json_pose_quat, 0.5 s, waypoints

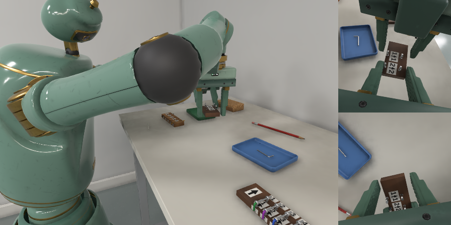R 537 -202 105, -1 0 -100, -98 18 1, 54. L 547 -148 109, -13 -79 -60, -99 16 -1, 39. Camera 316 -710 295, 18 93 -33, 98 -21 -4
{"right": {"position": [0.537, -0.202, 0.105], "rotation": [0.004, 0.640, -0.769, -0.001], "gripper": 0.054}, "left": {"position": [0.547, -0.148, 0.109], "rotation": [0.340, 0.577, -0.683, 0.292], "gripper": 0.039}}

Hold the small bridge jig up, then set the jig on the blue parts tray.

{"right": {"position": [0.541, -0.213, 0.133], "rotation": [0.004, 0.620, -0.785, -0.001], "gripper": 0.051}, "left": {"rotation": [0.339, 0.578, -0.683, 0.293], "gripper": 0.029}}
